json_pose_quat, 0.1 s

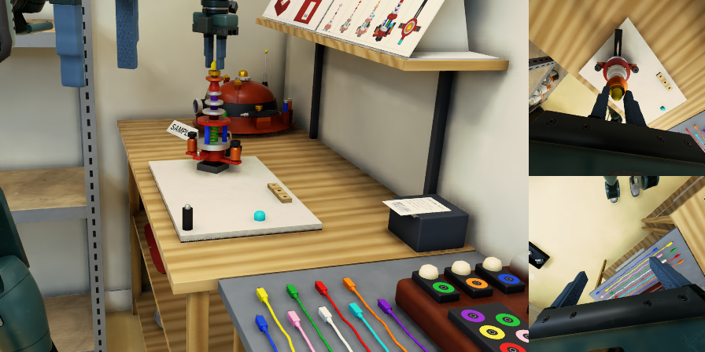R 381 -169 1176, 0 0 -100, 0 100 0, 110. L 248 714 1051, 0 1 -100, 89 -46 0, 26. Base. Camera 659 -739 1273, -18 93 -32, 98 20 4
{"right": {"position": [0.381, -0.169, 1.176], "rotation": [0.000, 0.000, 1.000, 0.000], "gripper": 0.110}, "left": {"position": [0.248, 0.714, 1.051], "rotation": [0.002, -0.855, -0.518, -0.003], "gripper": 0.026}, "base": [0.000, 0.000, 0.000]}

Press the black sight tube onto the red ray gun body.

{"left": {"position": [0.248, 0.715, 1.050], "rotation": [0.001, -0.855, -0.519, -0.001], "gripper": 0.032}}
